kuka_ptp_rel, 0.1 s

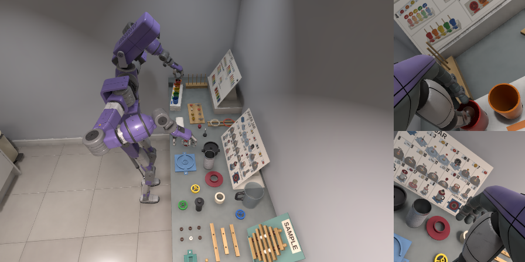R joints 108 110 -86 130 -100 69 -153, 307 -412 1168, 0 0 -100, 100 -7 0, 77, tips 15 0 124, 23 90 126, 6 94 125, -10 40 66. L joints 45 105 -77 112 64 -14 30, 305 481 977, 0 0 -100, -100 0 0, 12, tips 15 -33 125, 24 -60 126, 6 -60 125, -10 -42 59. Torso joints 537. Base. Camera 267 -1187 2070, 9 69 -72, 100 -9 4

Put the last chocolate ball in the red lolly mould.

R: PTP_REL {A1 -1.53, A2 -1.09, A3 -2.06, A4 -3.03, A5 -2.39, A6 -2.87, A7 1.16}
R: GRIP(63.6)
R: SET_thumb({thumb_x 0.0, thumb_y -1.0, thumb_z -0.1})
R: SET_index({index_x -0.7, index_y 1.9, index_z 0.1})
R: SET_middle({middle_x 0.0, middle_y -2.1, middle_z 0.0})
L: PTP_REL {A1 -1.01, A2 2.51, A3 3.06, A4 2.42, A5 4.93, A6 -1.18, A7 -3.76}
L: GRIP(20.3)
L: SET_thumb({thumb_x 0.0, thumb_y 3.2, thumb_z -0.1})
L: SET_index({index_x 0.7, index_y -3.2, index_z -0.1})
L: SET_middle({middle_x 0.0, middle_y -2.7, middle_z -0.1})
L: SET_ring({ring_x 0.0, ring_y 1.0, ring_z 2.1})
